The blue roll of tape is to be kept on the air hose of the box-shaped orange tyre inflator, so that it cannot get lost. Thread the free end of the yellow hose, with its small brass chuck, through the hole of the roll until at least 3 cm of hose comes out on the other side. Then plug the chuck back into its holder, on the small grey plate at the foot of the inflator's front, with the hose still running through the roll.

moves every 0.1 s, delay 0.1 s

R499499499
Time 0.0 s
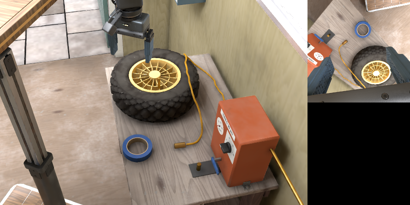C546 R485660455500600500406500535094e450617537

R499500499
R499505499e500506500
R499511499e500513500
R499517499e500519500
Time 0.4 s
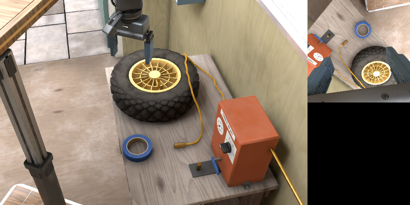C546 R485662455500600500406500535094e450618537

R499522499e500522501
R500523499e500522501
R500520500e500521501
R499517500e500519500
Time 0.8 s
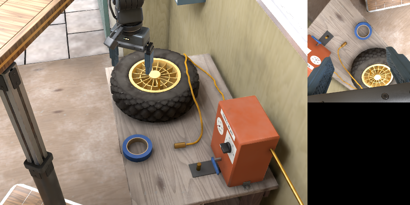C546 R485672455500600500406500535094e451627537

R499516499e499518500
R499518499e499520500
R499520499e500523500
R499521499e500523500
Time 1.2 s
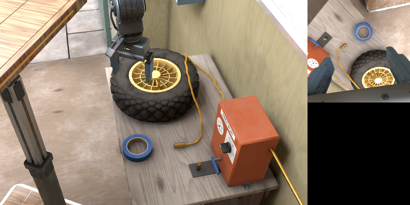C546 R485680455500600500406500535094e451635537

R499521499e500523500
R499521499e500523500
R499521499e500522500
R499519499e500521500
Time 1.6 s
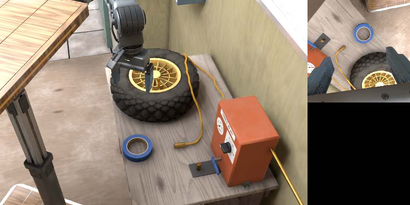C546 R485690455500600500406500535094e451645537

R499519500e499521500
R500518500e499521500
R500515499e499519499
R499508499e500512499
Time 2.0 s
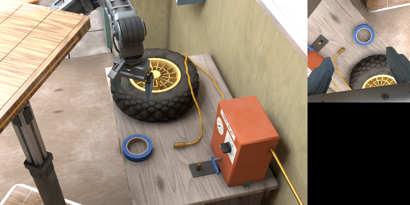C546 R485699455500600500406500535094e450654537

hold
hold
hold
hold
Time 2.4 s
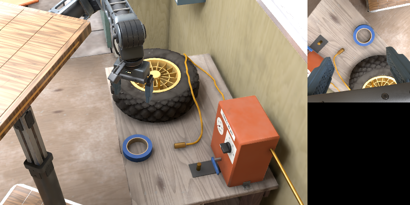C546 R485700455500600500406500535094e450657537

R499503502500502500460
R499508506500505500460
R498516512500508500460
R497523517499511500500
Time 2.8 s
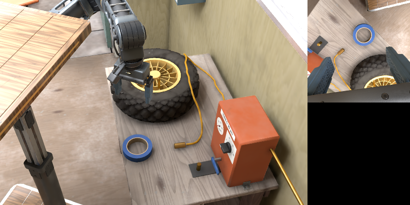C546 R485703457500600500408500539089e450659538

R497529522499515501462
R497533525500517501500
R497536526500518500500
R497536526499518500500
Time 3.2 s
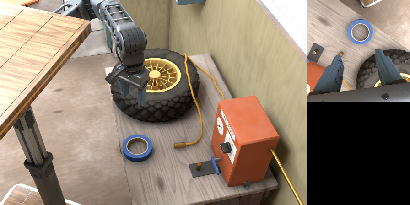C546 R484716467499600499419500559053e445671545

R497537525499517501500
R497540524500518501500
R497543520500518500500e481528509
R498545517499517500500e481528508
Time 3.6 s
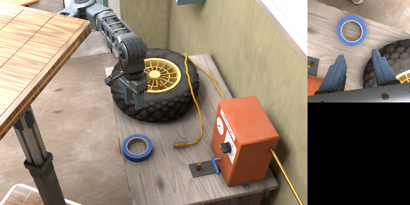C546 R483734478497600499437499578046e436685552

R498547514499515500500e484528505
R498549511500514500500
R498548509500514500500
R499547507500514501500
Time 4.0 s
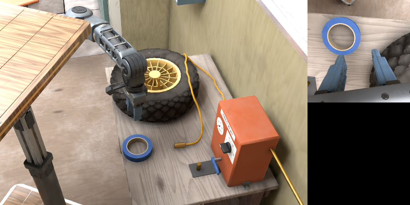C546 R483755484496600498456500590046e429698554

R499543506500512500500e492520499
R499537505500510500500e494515499
R499526504500507500500
R499516502500505500500
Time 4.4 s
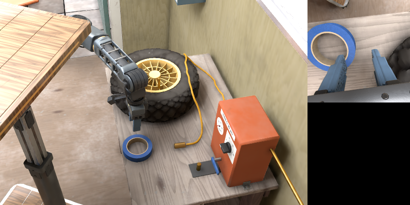C546 R483773487495600499472500596046e425707554

R500507501
hold
hold
hold
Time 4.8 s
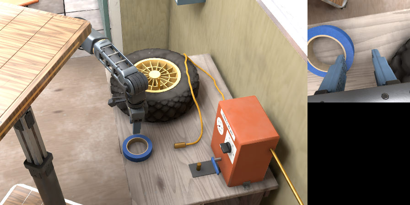C546 R483776487495600499475500597046e425709554

hold
R499498499
R499497499
hold
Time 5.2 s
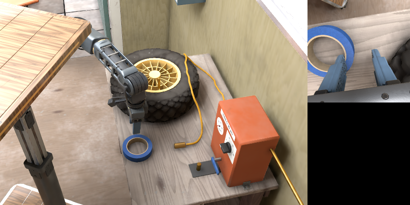C546 R482776487495600499475500597046e425709554

hold
hold
R499502496
R499506492
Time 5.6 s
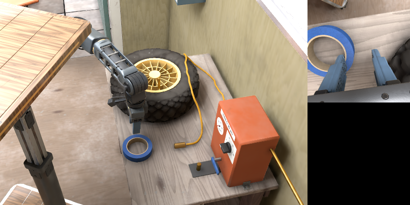C546 R482776487495600499475500597046e425709554

R498513487
R498519485
R498520488
R499518495e501509496
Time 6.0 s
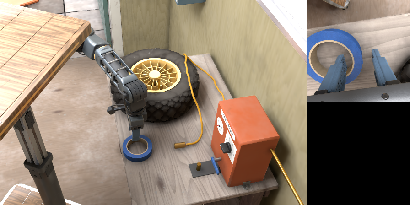C546 R482783482495600499475500597046e427714551

R500514498e500506498
R500510499e499505499
R500505499
hold
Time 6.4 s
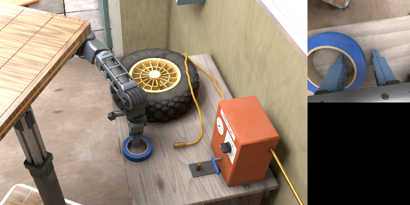C546 R482789481495600499475500597046e427717550

hold
hold
R499499500500500500466
hold
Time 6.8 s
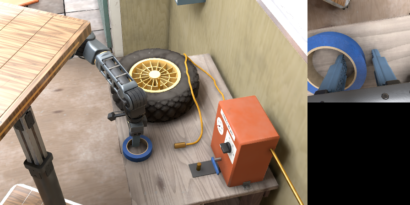C546 R482789481495600499475500597046e427717550

hold
R500498499
hold
hold
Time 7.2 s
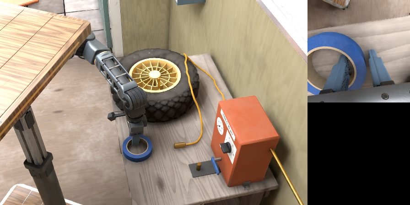C546 R482789481495600499475500597032e427717550

hold
hold
hold
hold
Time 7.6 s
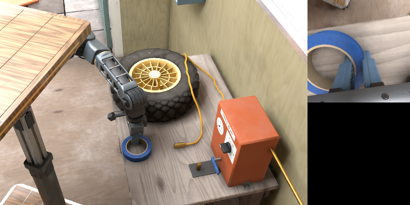C546 R482789481495600499475500597019e427717550

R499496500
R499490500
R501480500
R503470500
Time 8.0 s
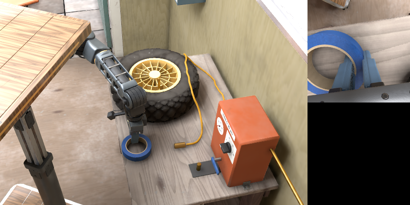C546 R481787481495600499475500597019e427717550

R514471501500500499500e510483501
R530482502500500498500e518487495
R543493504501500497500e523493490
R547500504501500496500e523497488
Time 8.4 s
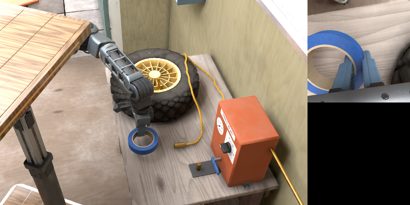C546 R490777482496600499475500597019e431711550

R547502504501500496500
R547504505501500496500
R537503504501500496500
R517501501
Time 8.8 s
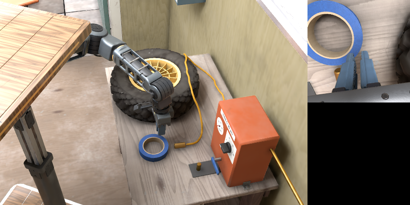C546 R510779484501600500475500597012e442710544

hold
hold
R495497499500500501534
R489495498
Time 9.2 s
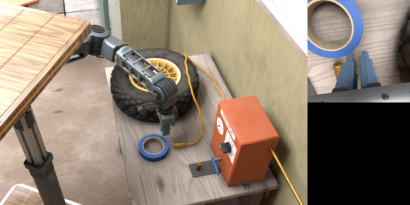C546 R513779484503600500475500597012e443711542

R480491496499500502500
R472489494499500503500
R468487493499500504500
R470488494499500504500e490495508
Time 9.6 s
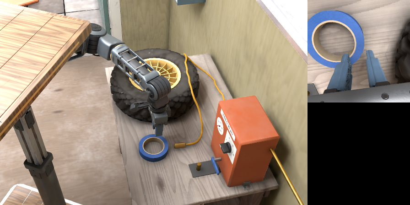C546 R503776482499600499475500597033e440710545

R477490496500500503500
R485493497500500502500
R492496498
hold
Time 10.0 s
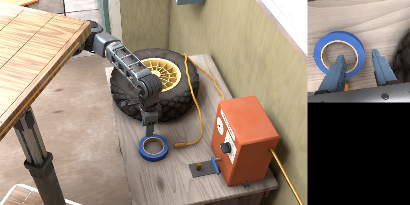C546 R495773481495600499475500597046e437709547

hold
hold
R502504500
R504510501
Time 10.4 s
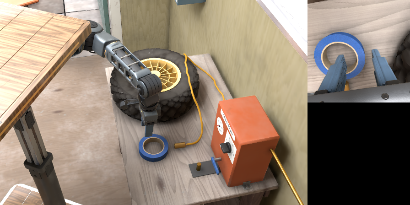C546 R495773481495600499475500597046e436709548

R506518502
R507524502
R506525501
R503521501e501509496
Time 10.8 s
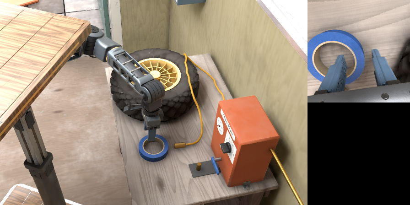C546 R497782482495600499475500597046e437713546

R500516500e500505498
R500511500
hold
hold
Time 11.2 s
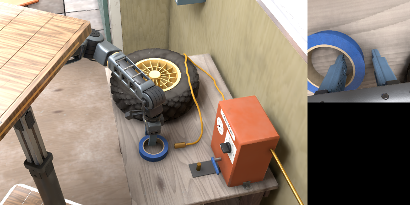C546 R498789482495600499475500597046e437716545

hold
R499499499500500500466
hold
hold
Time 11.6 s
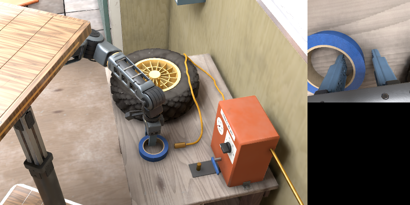C546 R498789482495600499475500597046e437717545

R500498500
hold
hold
hold
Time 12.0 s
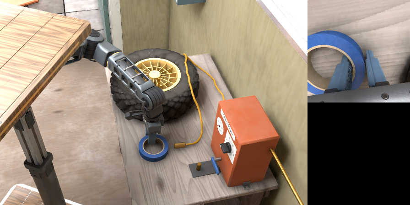C546 R498789482495600499475500597023e437717545

hold
hold
hold
R500495499
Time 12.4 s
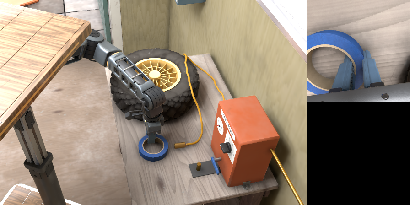C546 R498789482495600499475500597019e437717545

R500489499
R502478500
R506468501500500499500
R519471502501500498500
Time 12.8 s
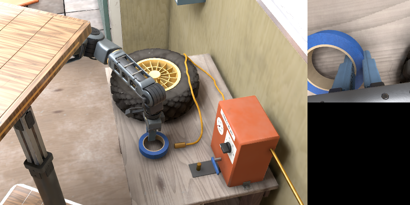C546 R499783482495600499475500597019e437715545

R536487504501500496500e518489492
R546500506501500495500e521494487
R546504506501500494500e520498486
R537504504502500495500
